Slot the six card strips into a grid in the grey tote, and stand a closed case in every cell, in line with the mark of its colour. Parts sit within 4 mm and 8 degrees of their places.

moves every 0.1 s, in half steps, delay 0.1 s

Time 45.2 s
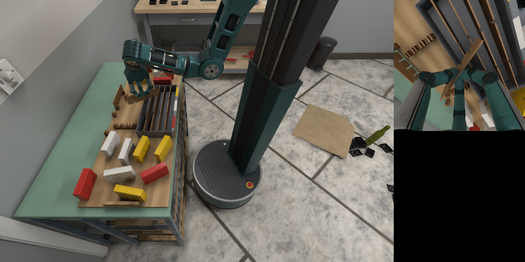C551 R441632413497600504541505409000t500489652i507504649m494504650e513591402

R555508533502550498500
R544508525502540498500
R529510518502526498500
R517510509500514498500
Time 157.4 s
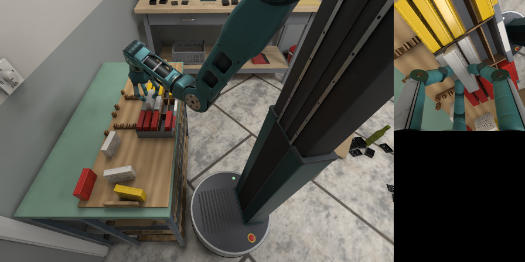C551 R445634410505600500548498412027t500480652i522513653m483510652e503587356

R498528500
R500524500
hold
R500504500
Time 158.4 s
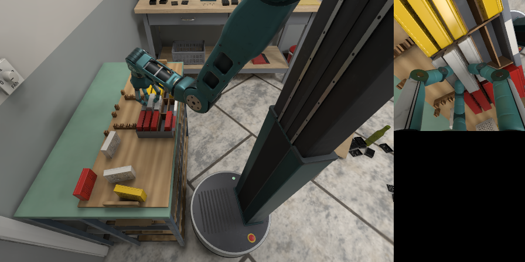C551 R445640410504600500548498412029t500479652i523513653m483510652e504587356

R498488500t500486501i510506500m485509501
R498478498t500492500i505503499m489507500
R499470484t500498500m496502500
R499470463500498500500t500501500m501500500
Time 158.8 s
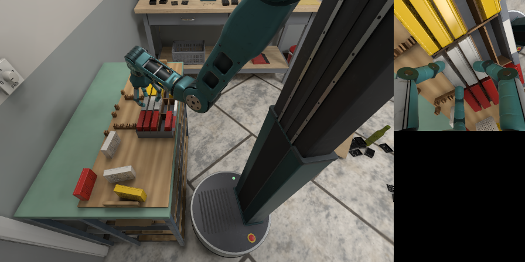C551 R445637409504600500548498412060t500461653i532519653m466519653e504587356

R500482427
R500494394500496500500
R500498374500494502500
R499500367498492502500
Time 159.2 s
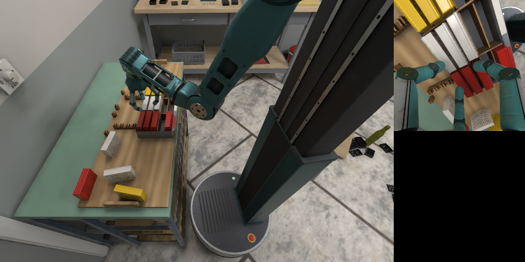C551 R444633395504600501550499413059t500462653i532519652m467519653e507590349

R499502367498490502500
R499504367498488502500
R499504367498486500500
R497504367498484500500
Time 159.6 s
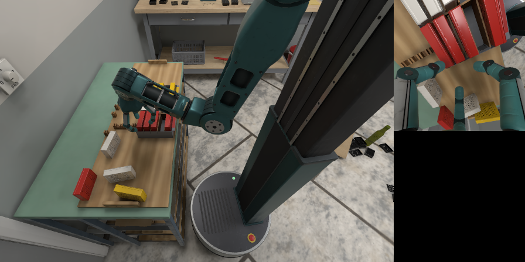C551 R444633367502600501556500417059t500462653i532519652m467519653e515593339

R497506365498482502500
R497508365498482502500
R497508367498482502500
R497510369498482502500
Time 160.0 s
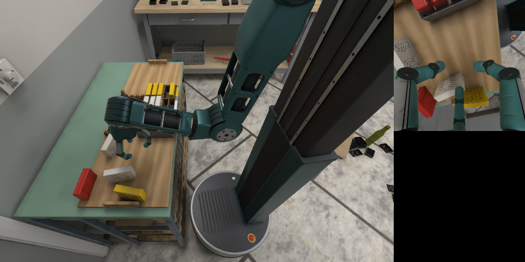C551 R444634339501600501566500425059t500462653i532519652m467519653e518593333

R498514384498484500500
R498516404496488499500
R497516430496492501500
R498516457
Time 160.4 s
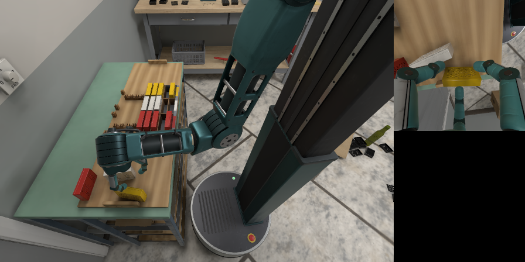C551 R443637314500600501574500432059t500462653i532519652m467519653e515592327

R498510479498498500500
R499504494
hold
hold
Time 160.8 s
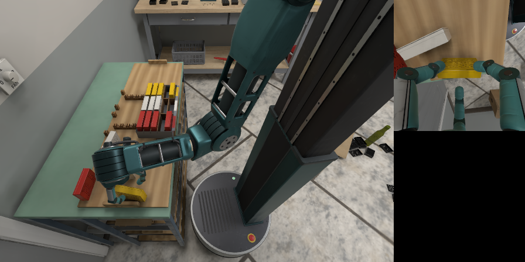C551 R443639308500600500575500434059t500462653i532519652m467519653e514592325

R500520500t500503500i498499501m503499500
R500536500t500509500i494496501m507496500
R500528500t500512500i490494500m511494500
R500510500t500512500i489494500m511494500
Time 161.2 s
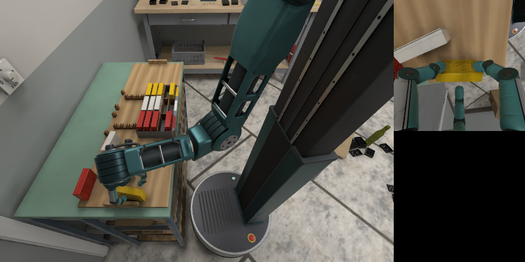C551 R443643308500600500575500434054t500465653i531518653m469518653e515592326

Rt500512500i489494500m511494500
Rt500503499i496498499m503498499
Rt500504498i495497497m506497497
R500498500t500502498m507496496
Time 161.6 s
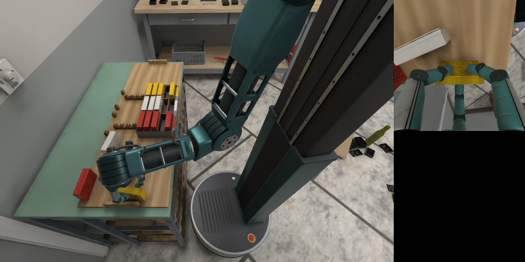C551 R443644308500600500575500434031t500478653i520512653m478513654e515592326

R500488500t500506499i494497498m509495497
R500472500t500505499m508495498
R500448500
R501428504i496498499m508495497
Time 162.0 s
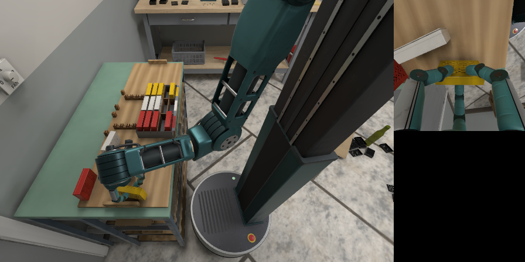C551 R443642308500600500575500434029t500479652i519511652m478513653e515592326

R505418529500508500500i496499499
R509420561500520500500
R514442594500532500500
R518466618500540498500i496499499
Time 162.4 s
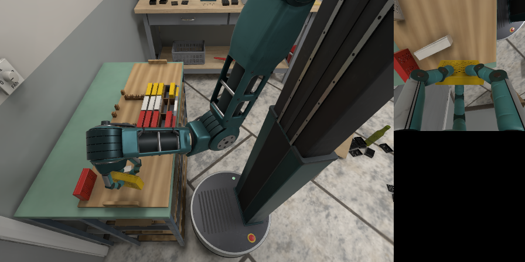C551 R444625314499600499571500429028t500480652i518511652m478513653e513592326

R522482628500544498500i496500499
R522488630500546500500i496500499
R522492630500548500500i496500499m509495496
R520494630502548500500i496500499
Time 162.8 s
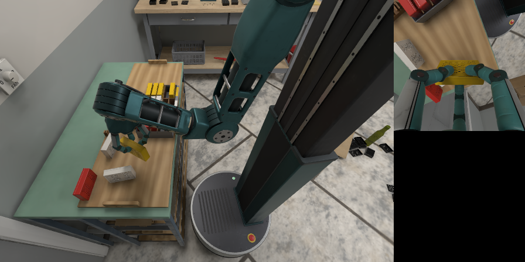C551 R448620340499600498545499411028t500480652i518511652m478513653e515593332

R520496630502548500500i496500499
R520498630502548500500i496500499
R521500632502548498500i496500499
R519500632502544498500i496501499
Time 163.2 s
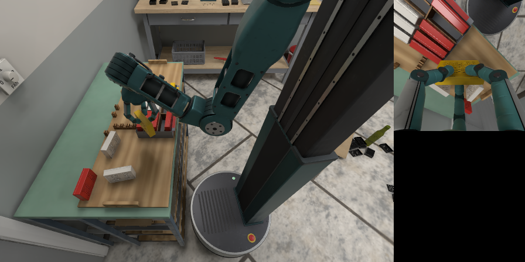C551 R453619367498600498512498401028t500480652i519511652m478513653e513592339

R519502632502542500500i496501499
R519504632502540500500i496501499
R521506632502538500500i496501499m509494496
R521506632502536500500i496501499m509494496
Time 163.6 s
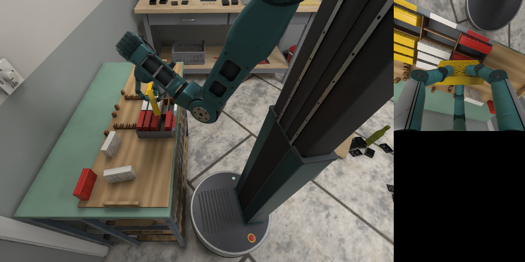C551 R457619395498600498481498402028t500480652i519511652m478513653e507589349

R520510630502534500500i496501499m509494496
R519514624502530500500t500503499i496501499m509494496
R517516605502524500500i496501499m509494496
R513516582502518500500i496501499m509494496
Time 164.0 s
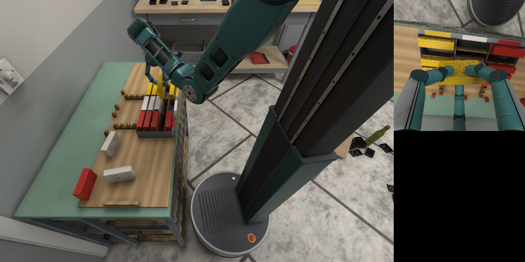C551 R462621422498600499457498410028t500479652i519511652m478513653e502583364

R508518552504510501500i496501499m509494496
R505516529504506503500i496501499m509494496
R502510511i496501499m509494496
Ri496501499m509494496
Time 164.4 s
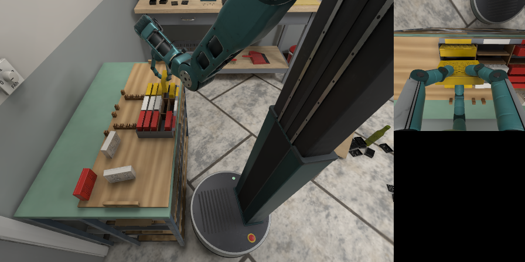C551 R464625435497600500449498414028t500479652i519511652m478513653e500579371

Ri496501499m509494496
Ri496501499m509494496
R500502500i496501499m509494496
R500510500i496501499m509494496
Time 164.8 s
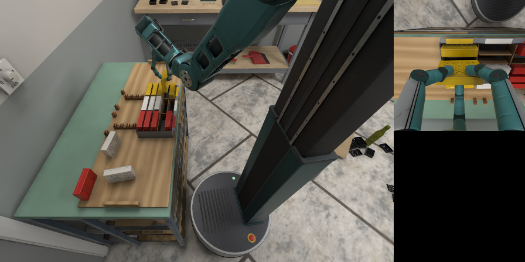C551 R464625435496600500449498414028t500479652i519511652m478513653e500579371

R500520500i496501499m509494496
R500526500i496501499m509494496
R500528500i496501499m509494496
R500528500i496501499m509494496
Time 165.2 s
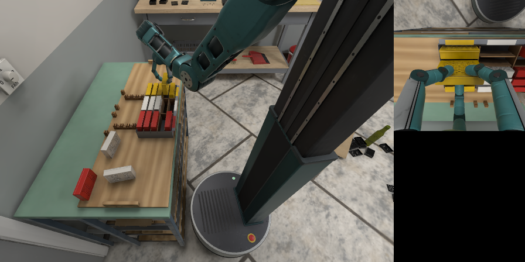C551 R464629435497600500449498414028t500479652i519511652m478513653e501579371

R500528498i496501499m509494496
R500528500i496501499m509494496
R500530500i496501499m509494496
R500528500i496501499m509494496
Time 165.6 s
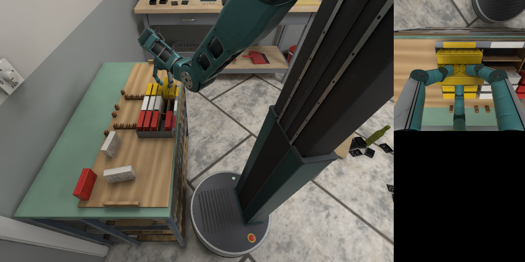C551 R464636435497600500449498414028t500479652i519511652m478513653e501580371

R500522500i496501499m509494496
R500512500i496501499m509494496
R500504500i496501499m509494496
Ri496501499m509494496
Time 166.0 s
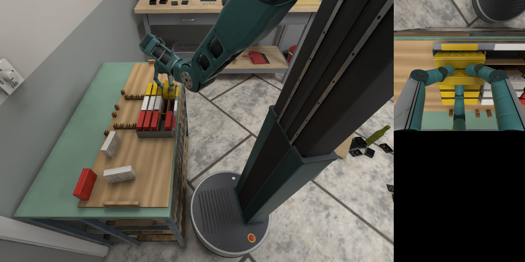C551 R464640435496600500449498414028t500479652i519511652m478513653e501580371

Ri496501499m509494496
Rt500502499i497501499m506496497
R500500500t500501500i499500500m502498499
Rt500499500i501500500m499500500
Rt500498500i501501500
R502498500t500497500i502501500m499501500
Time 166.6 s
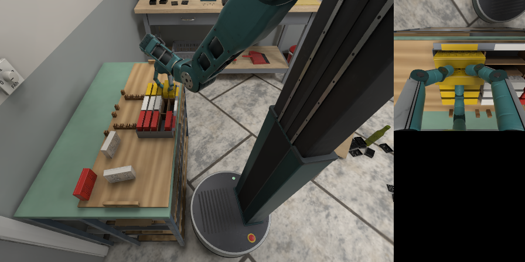C551 R464640435497600500449498414030t500479652i519511652m477513653e501580371

R502488500t500497500i503502500m498501500
R500476498t500493500i506503500m496503499
R492470486500498500500t500489500i510506500m492505499
R484472468498492500500t500485500i513507500m489506499
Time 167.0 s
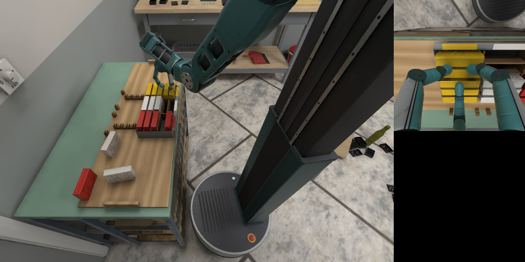C551 R464637435496600500449498414036t500475652i522513652m475515653e501580370

R467482439498484500500m493504500
R452492411500476498500
R443498395500472498500
R441500391500468500500
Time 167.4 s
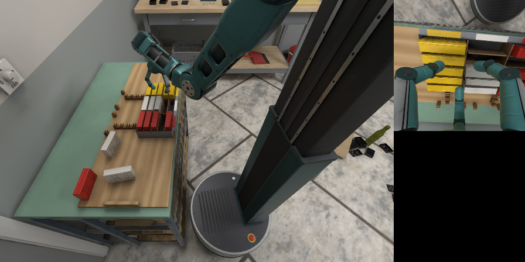C551 R458633423497600500458499409062t500461652i534519652m466520652e501583363

R442502389498466500500
R440502389498466500500
R440500391500466500500
R440502389500466500500
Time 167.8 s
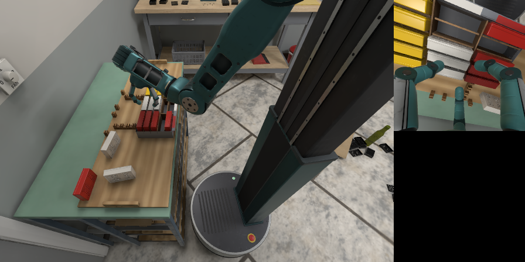C551 R445633400498600499481499402063t500460652i534520652m466520653e500586352

R440502389498466500500
R438502388498466500500
R438502388500466500500
R440504389500466500500
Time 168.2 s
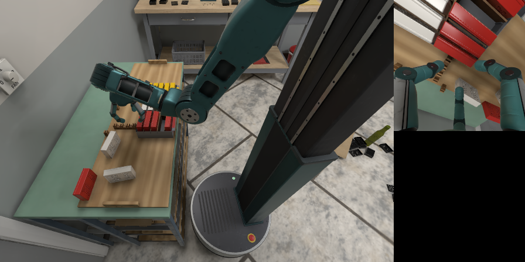C551 R432633376499600499507499400063t500460652i534520652m466520653e497586343

R442504389498466500500
R441504391498468500500
R440506391500470500500
R440506389500470500500
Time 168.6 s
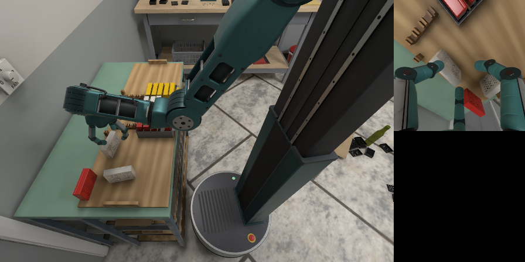C551 R419634352500600499531499405063t500460652i534520652m466520653e490583335

R440506389500472500500
R441508391500474500500
R449510405500478502500
R456512420498482502500
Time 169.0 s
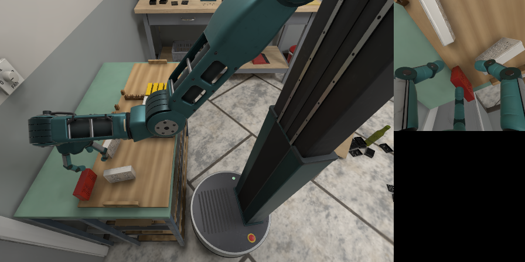C551 R406636329501600500550500414063t500460652i534520652m466520653e479575325

R470514443498488502500
R480514464500492500500
R491510484
hold
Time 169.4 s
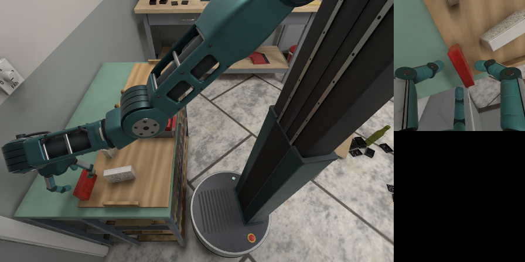C551 R399639315501600500559500419063t500460652i534520652m466520653e471566318

hold
hold
R500520500t500502500i498499500m503499500
R500538500t500508500i493496500m507496500
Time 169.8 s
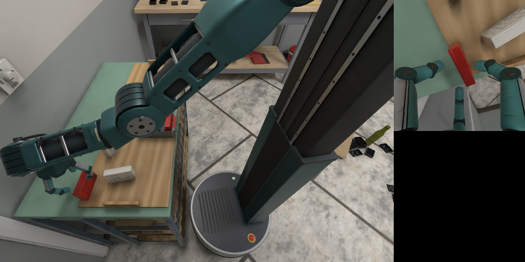C551 R399639315500600500559500419063t500460652i534520652m466520653e470565317

R500528500t500512500i490494500m511494500
R500510500500500502500t500512500i490494500m511494500
R500500500t500512500i490494500m511494500
Rt500510500i490494500m506496500
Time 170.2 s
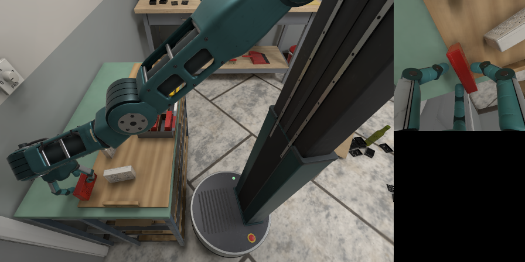C551 R399645315500600500559500419042t500471652i526515652m475514653e468562317

Rt500505500i496498500m505497500
Rt500501500i498499499m503498499
Rt500503498i493496497m507496497
R500500500i493496496
